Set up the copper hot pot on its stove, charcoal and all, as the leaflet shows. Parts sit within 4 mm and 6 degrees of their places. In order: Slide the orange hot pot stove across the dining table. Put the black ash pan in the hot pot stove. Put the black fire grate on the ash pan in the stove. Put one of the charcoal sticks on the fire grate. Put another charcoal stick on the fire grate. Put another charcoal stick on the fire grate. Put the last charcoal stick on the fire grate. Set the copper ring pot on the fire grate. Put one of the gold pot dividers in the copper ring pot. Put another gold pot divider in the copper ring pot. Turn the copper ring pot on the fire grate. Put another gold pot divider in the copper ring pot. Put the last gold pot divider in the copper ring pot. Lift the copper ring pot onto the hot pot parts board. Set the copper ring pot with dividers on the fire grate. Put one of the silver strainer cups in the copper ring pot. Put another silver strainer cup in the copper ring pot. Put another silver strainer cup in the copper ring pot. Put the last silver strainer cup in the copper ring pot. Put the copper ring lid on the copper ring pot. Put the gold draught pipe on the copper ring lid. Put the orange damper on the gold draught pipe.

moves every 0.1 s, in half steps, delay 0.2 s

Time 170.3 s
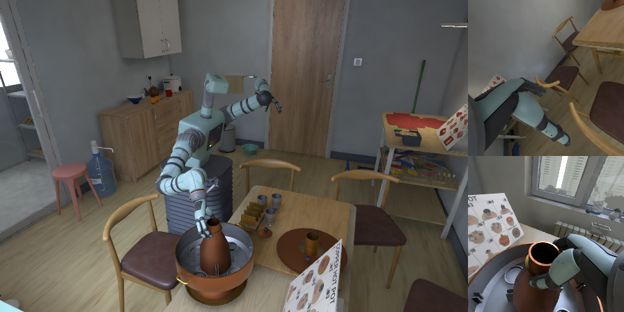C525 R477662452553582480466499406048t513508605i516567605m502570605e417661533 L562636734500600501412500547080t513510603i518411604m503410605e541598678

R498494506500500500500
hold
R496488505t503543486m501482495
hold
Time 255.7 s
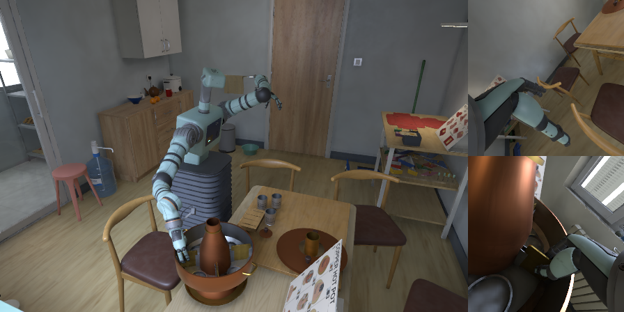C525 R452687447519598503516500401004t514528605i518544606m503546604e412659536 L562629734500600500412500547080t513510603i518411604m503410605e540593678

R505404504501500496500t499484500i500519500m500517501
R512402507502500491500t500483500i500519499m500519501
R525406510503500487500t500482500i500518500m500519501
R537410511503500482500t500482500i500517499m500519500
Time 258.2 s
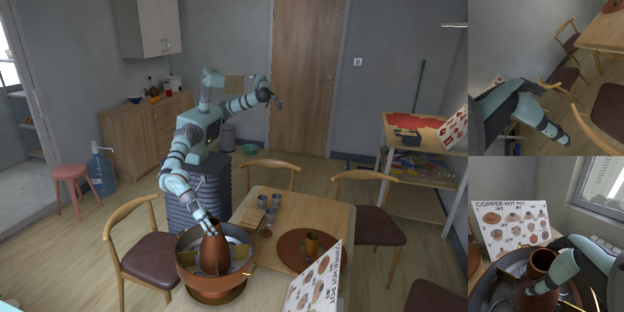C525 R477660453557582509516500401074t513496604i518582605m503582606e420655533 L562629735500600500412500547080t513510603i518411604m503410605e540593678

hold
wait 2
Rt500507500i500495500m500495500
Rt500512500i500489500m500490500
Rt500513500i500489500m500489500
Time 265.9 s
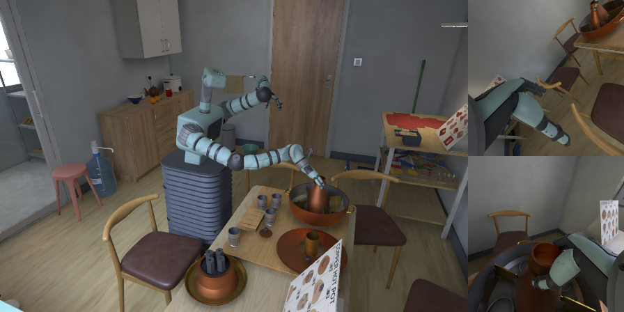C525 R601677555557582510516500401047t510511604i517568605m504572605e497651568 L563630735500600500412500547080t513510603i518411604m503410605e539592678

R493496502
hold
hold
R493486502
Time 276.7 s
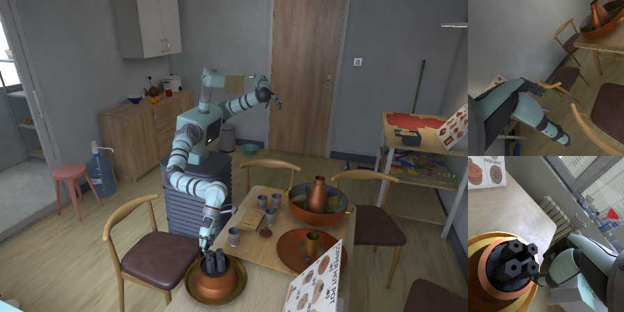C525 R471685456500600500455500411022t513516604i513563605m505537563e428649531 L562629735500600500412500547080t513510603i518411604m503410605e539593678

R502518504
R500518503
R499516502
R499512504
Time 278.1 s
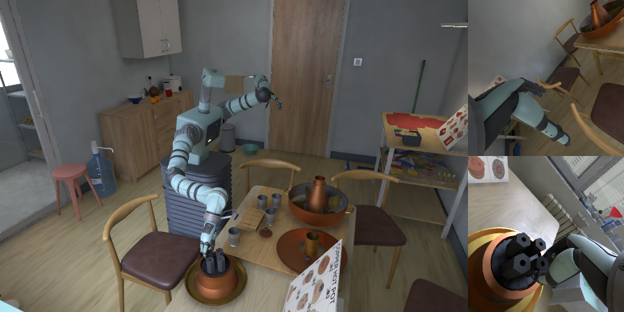C525 R471692456500600500455500411014t513521604i513559605m505537563e429652531 L562629735500600500412500547080t513510603i518411604m503410605e539593678

Rt499500500i499500500
Rt500504499i500496499m500500499
Rt501508498i501492498m500500497
Rt501510498i501490498
Rm500500497
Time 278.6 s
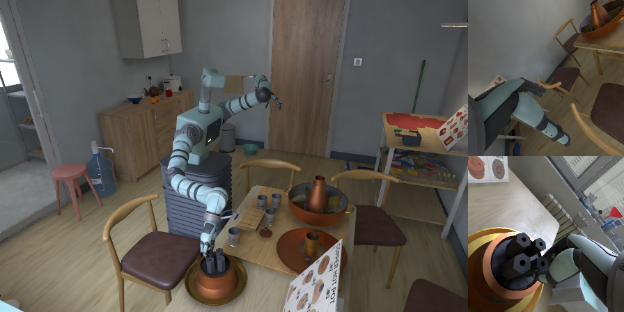C525 R471692456500600500455500411013t513522604i513558605m505537561e429652531 L562629735500600500412500547080t513510603i518411604m503410605e539593678

Rt501510498i501490498m500500497
hold
Rm500500497
hold
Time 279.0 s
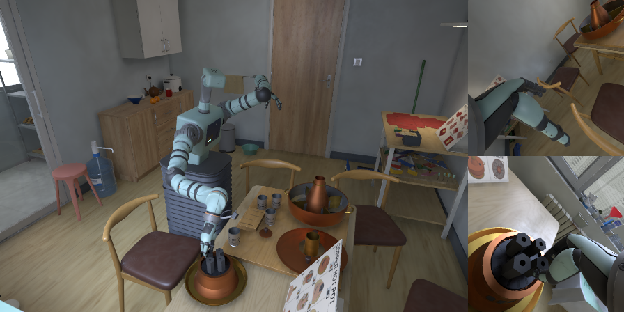C525 R471692456500600500455500411012t513522604i513557605m505537557e429652531 L562629735500600500412500547080t513510603i518411604m503410605e539593678

hold
Rm500500498
R500496503
R502496504
Rm500501498
hold
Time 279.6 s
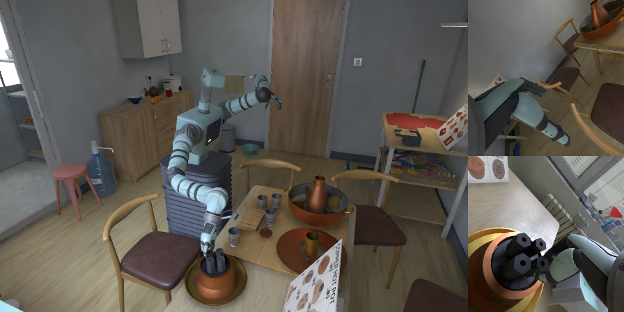C525 R472692456500600500455500411012t513523604i513557605m505537554e429652531 L562629735500600500412500547080t513510603i518411604m503410605e539593678

hold
R499496504500494500500
R499496504500490500500
R498496503500490500500
R498496503500490500500
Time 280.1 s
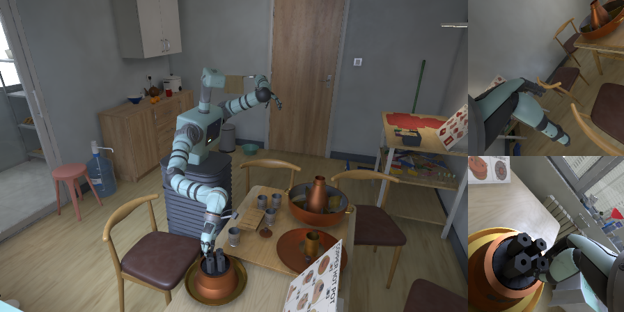C525 R472692457500600500459500409012t513523604i513557605m505538553e428652531 L562629735500600500412500547080t513510603i518411604m503410605e540593678

R499496504500490500500
hold
R499496502500498497500
hold
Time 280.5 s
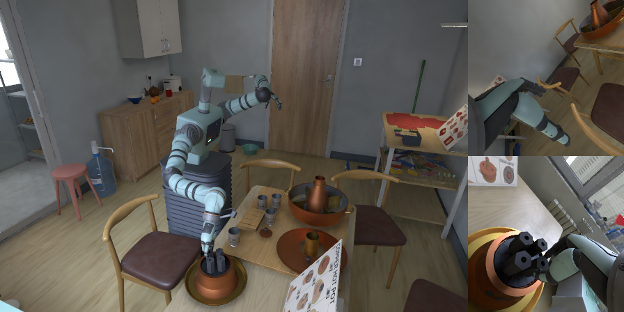C525 R472692457500600500464500407012t513523604i513557605m505538553e426651531 L562629735500600500412500547080t513510603i518411604m503410605e539593678

hold
Rt500508498i501492498
Rt500503499i501497499
Rt500499500i500501500
Rt500499500i500501500
Rt500498500i500502500
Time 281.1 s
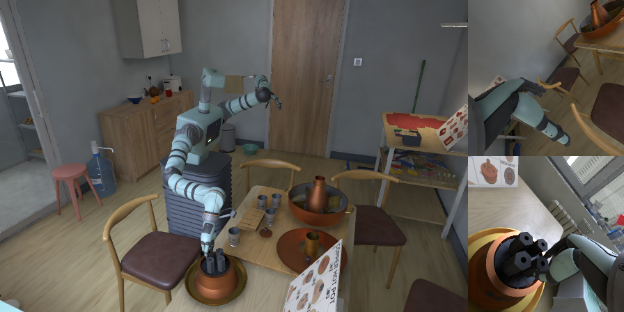C525 R472692456501600500465500406013t513522604i513558605m505538553e425651531 L562630735500600500412500547080t513510603i518411604m503410605e540593678

Rt500498500i500502500
Rt500496500i500503500
Rm500499502
Rm500500505
Rm500500505
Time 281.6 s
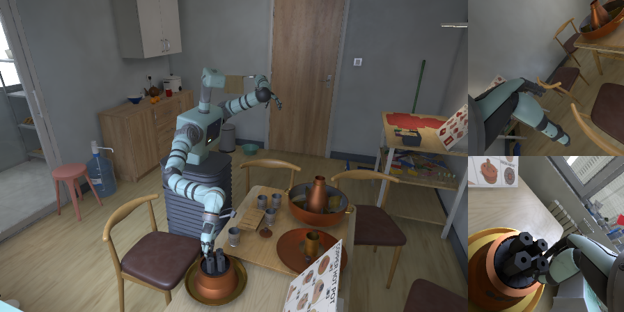C525 R472692456501600500465500406019t513518604i513561605m505538553e425651531 L562629735500600500412500547080t513510603i518411604m503410605e539593678

R499492504m500500505
R499482504m500500504
R499472502m500499504
R499468502
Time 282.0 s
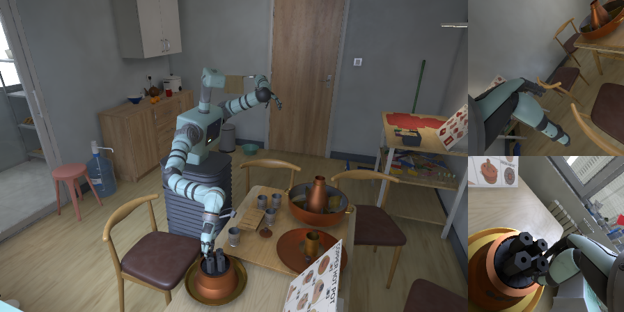C525 R472691457501600500465500406020t513517604i513562605m505537559e425651531 L562629735500600500412500547080t513510603i518411604m503410605e539593678

R498470503
R498480503m500500501
hold
hold
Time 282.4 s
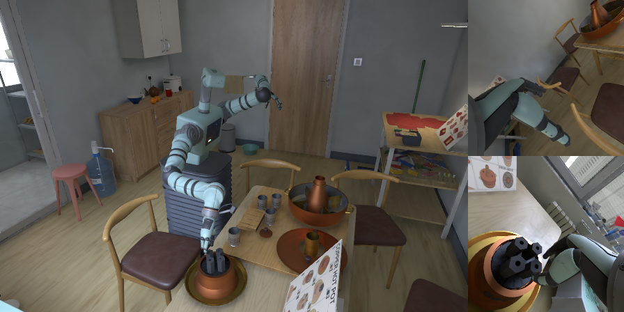C525 R472686457501600500465500406020t513517604i513562605m505536562e425649531 L562629735500600500412500547080t513510603i518411604m503410605e539593678

hold
Rt500499500i500501500m500500501
Rt500493501i501508501m499501508
Rt500484501i502515501m498512529
Rt500477499i502522499m498531539
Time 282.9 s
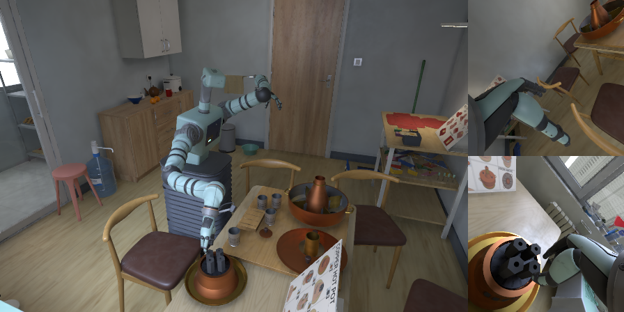C525 R472686456501600500465500406023t513515605i513565606m505536564e425649531 L562629735500600500412500547080t513510603i518411604m503410605e539593678

Rt500479498i504518498m499549532
Ri504512498m500538515
Rm500522502
Rm500511500
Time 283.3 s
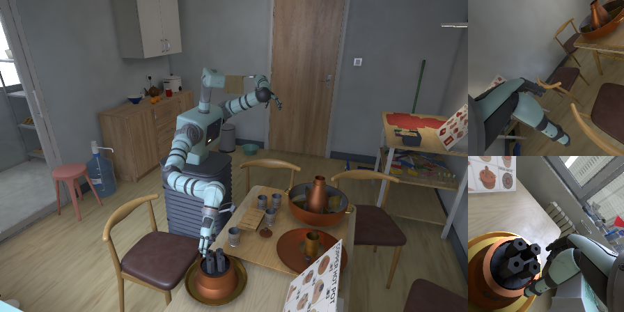C525 R472686456501600500465500406081t512490603i517589604m503582606e425649531 L562629735500600500412500547080t513510603i518411604m503410605e539593678

Rm500506500
hold
R499494504t500506501i500498500m500499499
R502480507t500507501i500495501m500496499e502486497
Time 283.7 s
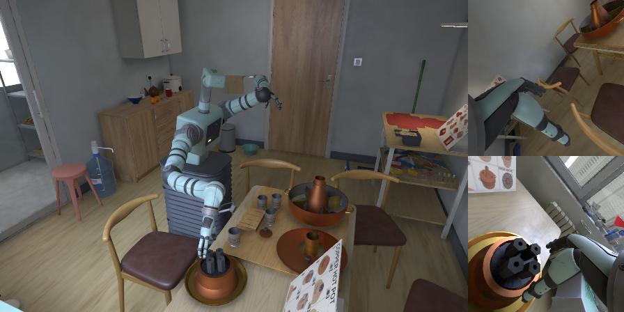C525 R472686457501600500465500406081t512490603i518589604m503589606e425649531 L562629735500600500412500547080t513510603i518411604m503410605e539593678

R507464508500498500500i500494501m500496500e505482496
R523458523500494497500t500503501m500499500
R545460540498490493500t500500501m500497500
R562468553496486492500
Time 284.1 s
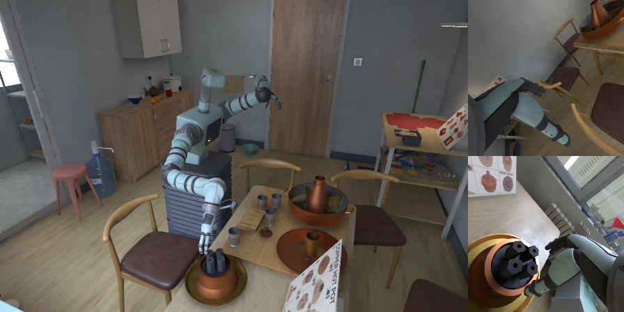C525 R474680459501600500467500406076t513496604i518583605m503585605e425646530 L562629735500600500412500547080t513510603i518411604m503410605e539593678

R577476564497484490500
R583480569499482489500
R584482568498482486500
R583482569500482487500
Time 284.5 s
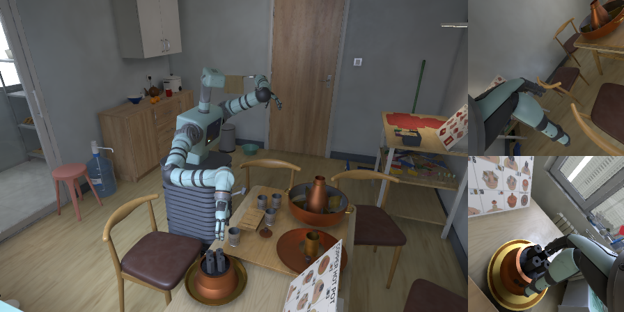C525 R493674473509600497479499402075t513496605i518583605m503583605e427648530 L563630735500600500412500547080t513510603i518411604m503410605e540593678

R584480571500482487500
R584480571500482487500
R584480571500482487500
R584480568500482487500
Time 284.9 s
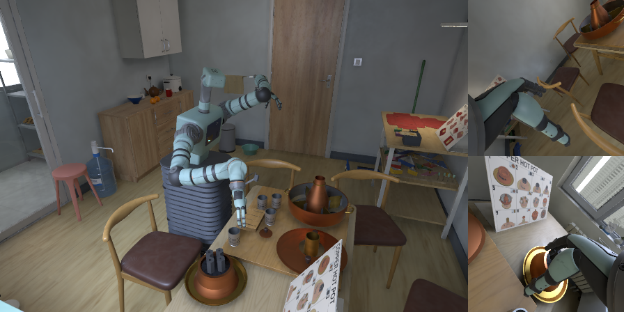C525 R512671488519598499493500400075t513496605i518583605m503583605e435651531 L562629735500600500412500547080t513510603i518411604m503410605e539593678

R584480568500482487500t500500499
R583482569500482487500
R581482568503482487500
R583480569503482487500
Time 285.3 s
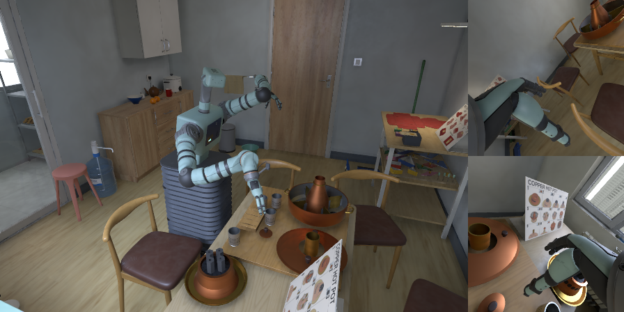C525 R531668503527596501506500400074t513496604i518583605m503583605e447653533 L563630735500600500412500547080t513510603i518411604m503410605e539593678

R584480568501482488500
R583482567501482488500
R581482568503482487500
R581482568503482487500
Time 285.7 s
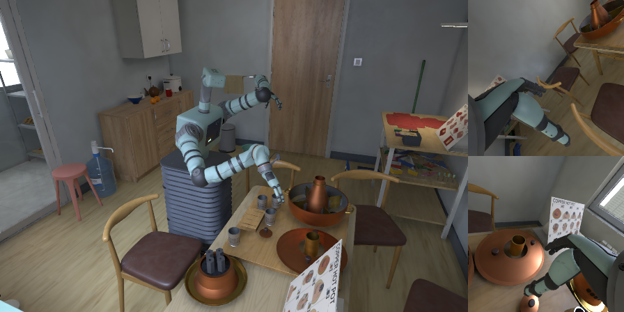C525 R548665516534594506518500402075t513496604i518583605m503583605e460655538 L563630735500600500412500547080t513510603i518411604m503410605e539593678

R581480565503482487500
R581482565503482487500
R583482567504482485500
R583482567505482486500
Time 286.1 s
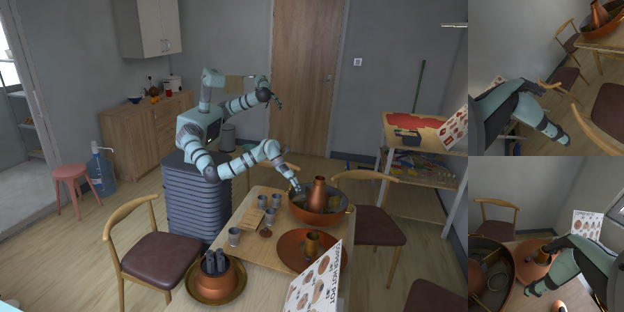C525 R567661530541590514531500405075t513496604i518583605m503583605e474654544 L563630735500600500412500547080t513510603i518411604m503410605e539593678

R581482565504482488500
R581482565504484488500
R582482564505484486500
R571492555506484489500
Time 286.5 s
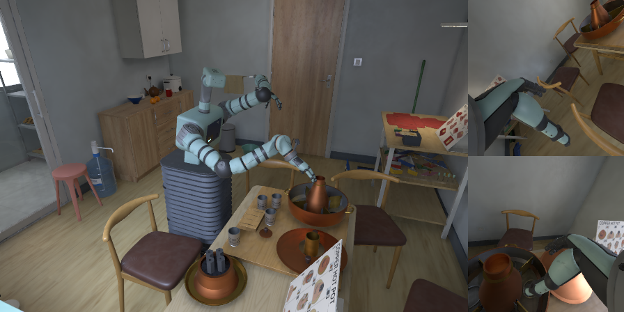C525 R586658545546586523544500410075t513496604i518583605m503583605e487650554 L563630735500600500412500547080t513510603i518411604m503410605e539593678

R554506544505486491500
R532520527503492492500
R514528511
R503520502
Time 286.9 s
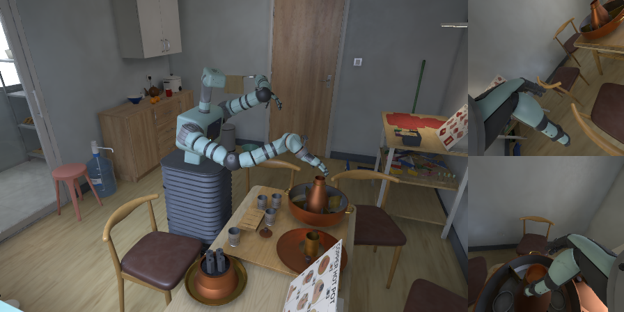C525 R599659556548582530553500415075t513496604i518583605m503583605e494647562 L563630735500600500412500547080t513510603i518411604m503410605e539593678

R497506500
hold
hold
hold
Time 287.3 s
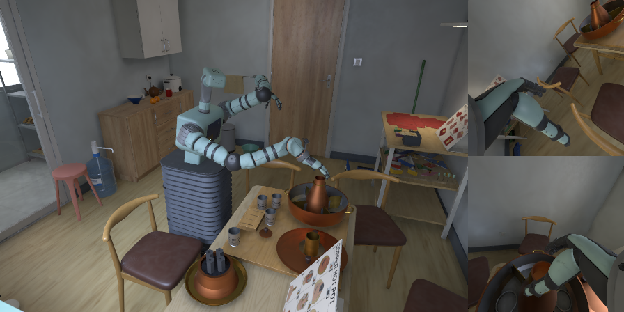C525 R600662556549582530553500415075t513496604i518583605m503583605e494649562 L563630735500600500412500547080t513510603i518411604m503410605e539593678

hold
hold
R496498499
R494498498
R496496499
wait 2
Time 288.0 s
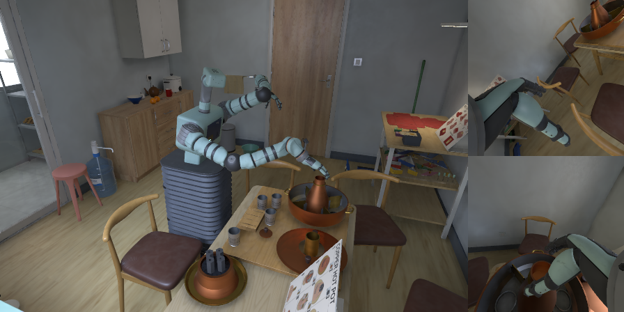C525 R600662556549582530553500415075t513496604i518583605m503583605e494649562 L563630735500600500412500547080t513510603i518411604m503410605e539593678

R497508498
R498522496
R497532498
R496538499
R497538500
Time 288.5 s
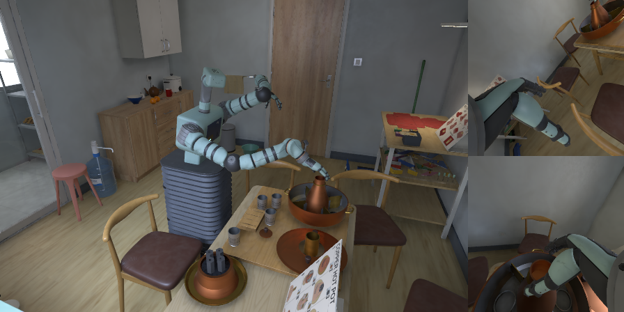C525 R600667555549582530553500415075t513496604i518583605m503583605e493651562 L563630735500600500412500547080t513510603i518411604m503410605e539593678

R497538500
R496532502e497508500
R496522502
R497510500
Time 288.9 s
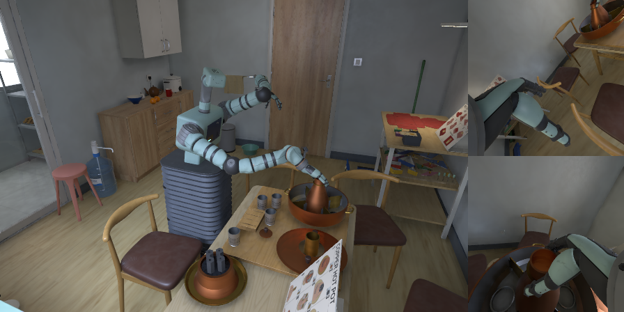C525 R600675555549582531553500415075t513496604i518583605m503583605e492654563 L563630735500600500412500547080t513510603i518411604m503410605e539593678

R497500500
hold
hold
Rt500504500i500497500m500497500
Rt500510500i500492500m500491500
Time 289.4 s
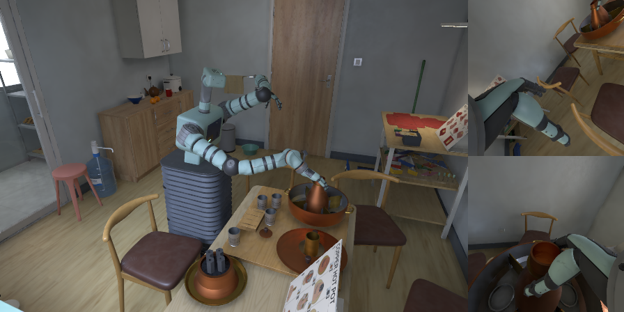C525 R600677555549582530553500415073t513497604i518582605m503582605e492655562 L563630735500600500412500547080t513510603i518411604m503410605e539593678

Rt500513500i500488500m500488500
Rt500513500i500489500m500488500
Rt500513500i500488500m500488500
Rt500501500i500498500m500499500
Rt501517498i499492499m500495499
